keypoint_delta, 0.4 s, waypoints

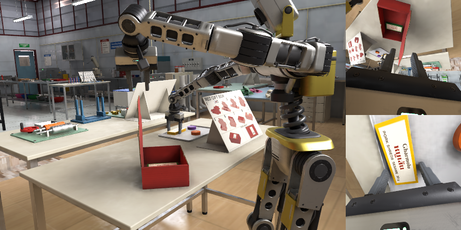R -4 409 1717, -4 99 14, 83 11 -54, 71. L -103 61 842, -5 82 57, -100 0 -8, 37. Base. Camera 432, -1 18 98, 100 3 0

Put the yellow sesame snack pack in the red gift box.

R500502500519501489482497513 L500500500 B500500500
